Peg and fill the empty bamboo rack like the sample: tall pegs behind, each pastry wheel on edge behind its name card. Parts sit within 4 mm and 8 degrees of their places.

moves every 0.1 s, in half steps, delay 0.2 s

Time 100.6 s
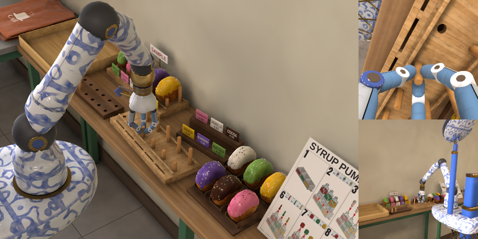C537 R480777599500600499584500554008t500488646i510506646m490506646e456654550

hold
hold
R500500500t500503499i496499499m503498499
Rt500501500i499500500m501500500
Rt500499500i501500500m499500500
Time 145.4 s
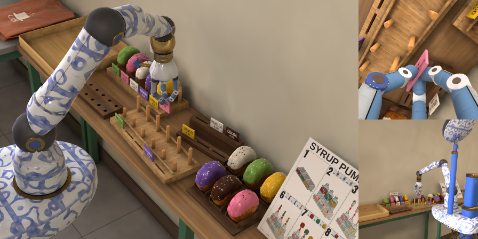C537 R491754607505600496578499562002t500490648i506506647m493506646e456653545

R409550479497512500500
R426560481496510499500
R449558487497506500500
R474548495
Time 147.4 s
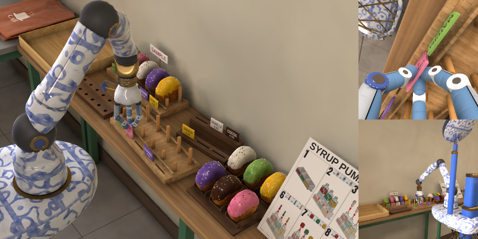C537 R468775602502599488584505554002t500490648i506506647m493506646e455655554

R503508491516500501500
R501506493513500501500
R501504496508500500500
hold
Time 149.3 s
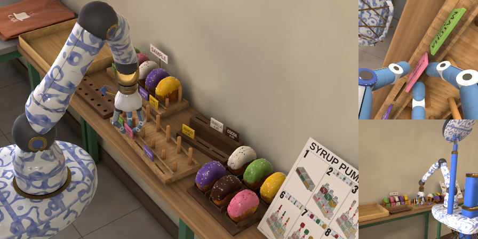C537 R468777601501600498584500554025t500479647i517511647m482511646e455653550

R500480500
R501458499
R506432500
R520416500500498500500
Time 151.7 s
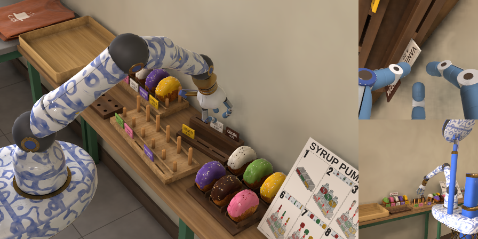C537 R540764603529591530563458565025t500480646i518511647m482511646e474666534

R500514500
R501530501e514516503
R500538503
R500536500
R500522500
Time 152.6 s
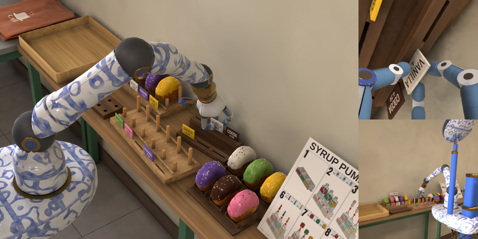C537 R540772604529591530563458565025t500480646i518511647m482511646e477669535

Rt500504501i495497500m503498501
Rt500504500m504497500
Rt500506500i495497500m505497500
Rt500505500i495497500m505497500
Rt500505500i495497500m505497500
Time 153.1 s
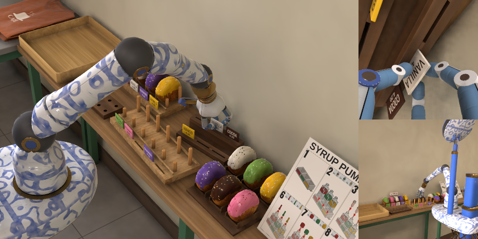C537 R540772604529591530563458565017t500483647i513508647m485509647e477669535

Rt500501500i495497500m505497500
Ri494496499m505497499
Ri494496499m506496499
Rm506496499
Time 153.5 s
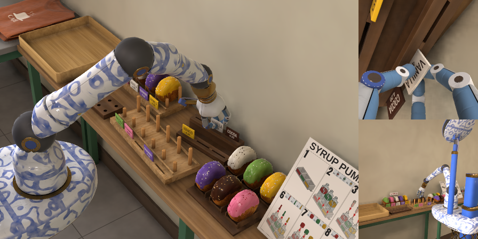C537 R540772604529591530563458565008t500486647i509506648m490506648e477669535

Rt500505498i496497497m504497498
Ri495496496m504497496
R500498500i495497496
R500484500t500505498
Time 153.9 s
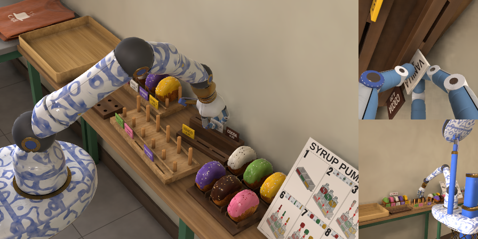C537 R540772604529591530563458565004t500486647i506504648m493504647e477669535

R500466500501498499500m504498498
R496450499
R486440497499500501500
R459432491493504504500
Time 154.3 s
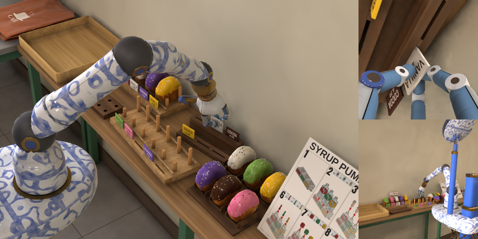C537 R540768604529591531562458566003t500487647i506504646m493504646e475667533

R429434484489508509500
R405454480486510512500
R395478476485512513500
R391494475483512514500e442460505
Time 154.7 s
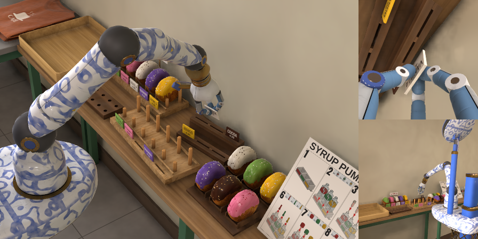C537 R529754601527593525566463565003t500487647i506504646m493504646e463656533

R389506473482512516500
R388516472480514517500
R389524473480514517500
R394534475482512516500
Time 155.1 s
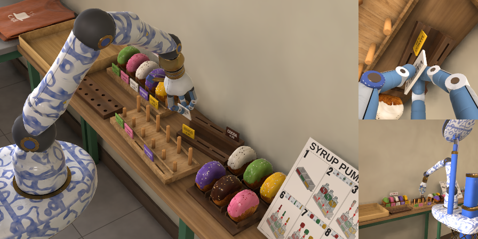C537 R507754595520597512575477562003t500487647i506504646m493504646e451648534

R401544476482512516500
R413556480483512514500
R432562484487510513500
R459556488492506509500
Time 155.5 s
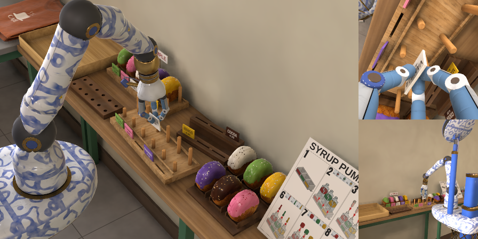C537 R485761590510599498582493557003t500487647i506504646m493504646e447647539

R483540495
R493522499e518512504
hold
R500500500
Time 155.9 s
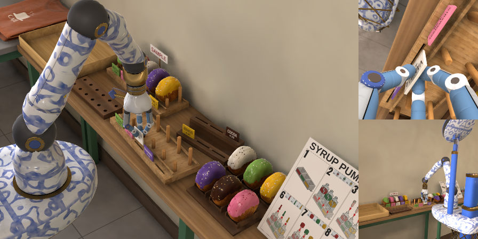C537 R477772588505600492584500554003t500487647i506504646m493504646e451650542

hold
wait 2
R500502500
R501506501
R501510501
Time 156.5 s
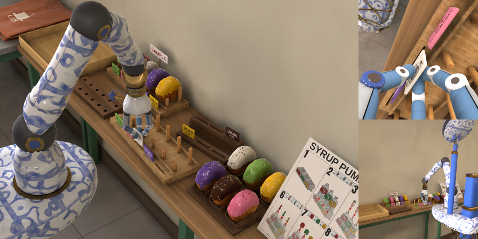C537 R477772588505600493584500554003t500487647i506504646m493504646e452650542

R501512501
R500512500
R499508501
R499504504
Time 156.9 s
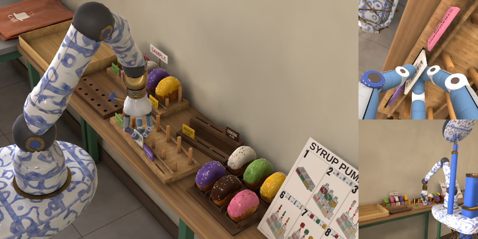C537 R477774589505600493584500554003t500487647i506504646m493504646e454651543

R499502504
R499504501
R499508499503500500500
R501508496510500501500
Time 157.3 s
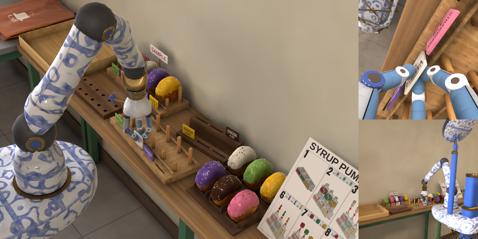C537 R477776589505600493584500554003t500487647i506504646m493504646e454652544

R501508493514500500500
R503508491516500501500
R501506493511500500500
hold
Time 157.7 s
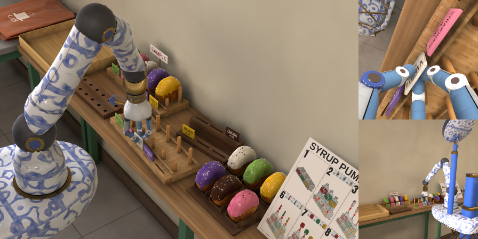C537 R477777588505600500584496554003t500487647i506504646m493504646e454651541

hold
hold
Ri496497498m503498498
Rt500502499i498499499m502499499
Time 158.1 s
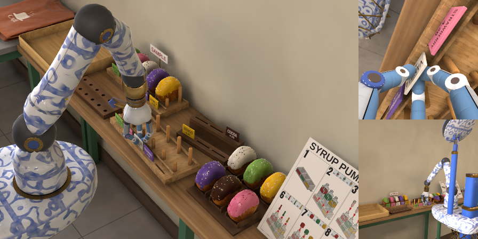C537 R477778588505600503584494554003t500487647i506504646m493504646e454651540

Rt500499500i501500500m499500500
Ri501501500m499501500
Rt500498500i502501500m498501500
Rt500498500i502501500m498501500
Rt500496500i503502500m497502500
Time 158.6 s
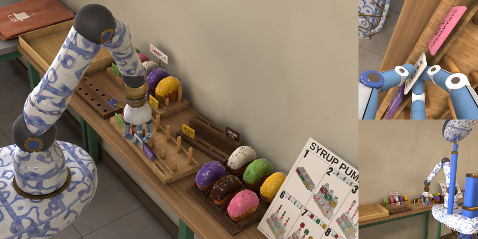C537 R477778588505600503584494554005t500486647i507505647m492505647e454651540

Rt500494500i509505500m492504500
Rt500496499m493504500
hold
hold
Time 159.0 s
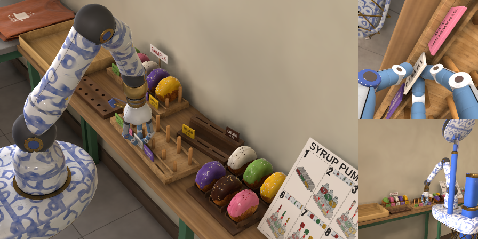C537 R477778588505600503584494554016t500481647i512508646m487508646e454651540

hold
Ri501500500
R500486500
R500468500
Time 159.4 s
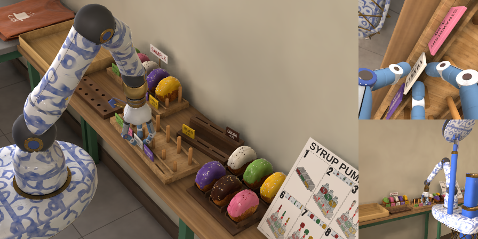C537 R477778588505600503584494554023t500480646i516510647m483510646e454651540

R504440501499496501500
R510414504499492501500
R537426516497490503500t500501500
R573458529497488503500
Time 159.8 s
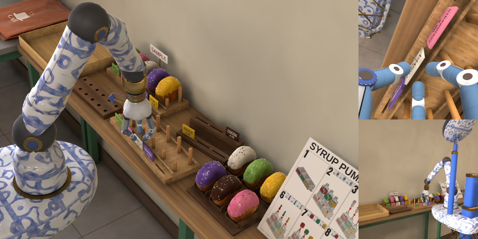C537 R478769588505600503583495555023t500480646i517510647m483510646e447647536

R601488540499486504500e581544506
R607498542499484504500e589556511
R607500542499484501500e584560520
R605504544497486500500e574564527
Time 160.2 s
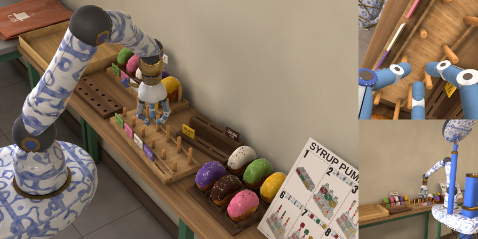C537 R493761594502600502578498563023t500481646i517510647m483510646e460654536

R594524538497488500500
R571548530500488500500
R544556518500492500500
R520548508500496497500
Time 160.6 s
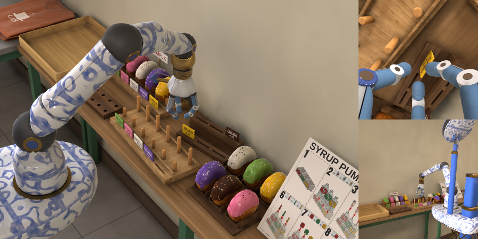C537 R514764602499600500571501570023t500481646i517510647m483510646e474668542

R504530501
hold
hold
hold
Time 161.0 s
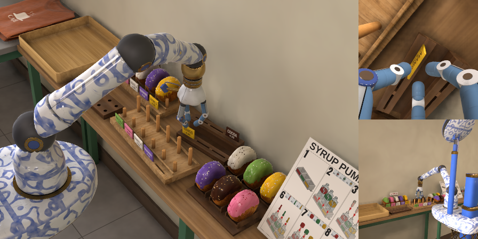C537 R518772604500600500569500572023t500481646i517510647m483510646e477672544

R499512501
R499524501
R499530501
R500526500
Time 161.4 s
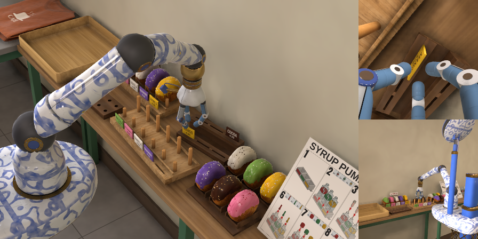C537 R517774604500600500569500572023t500481646i517510647m483510646e478673545

R500516500
hold
hold
hold
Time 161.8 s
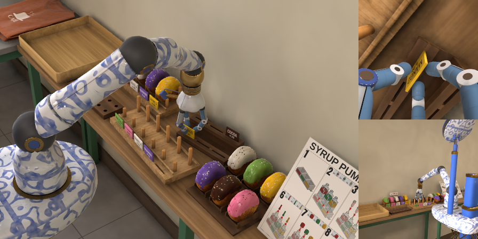C537 R517779604500600500569500572023t500481646i517510647m483510646e479675546

Rt500504500i496497500m504498500
hold
Rt500504500i496497500m504498500
Rt500504500i495497500m504497500
Rt500504500i495498500m504497500
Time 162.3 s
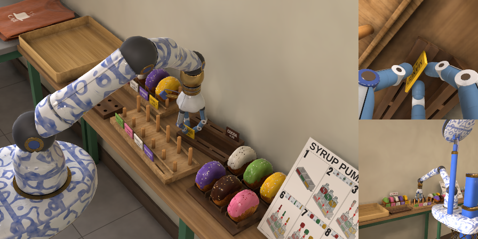C537 R517779604500600500569500572016t500484646i514508647m486508647e479674546

Rt500504500i495497500m504497500
Rt500504501i495497500m505497500
Rt500499500i499499500m505497500
Rm506497499
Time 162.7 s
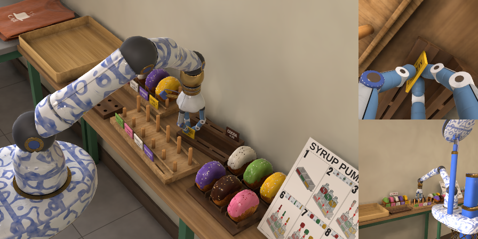C537 R517779604500600500569500572007t500488647i509506647m490506647e479674546

Rt500505498i496497498m503498498
Rt500509497i491495496m506496496
Rt500509497i491495495m505496496
R500492500m506495496
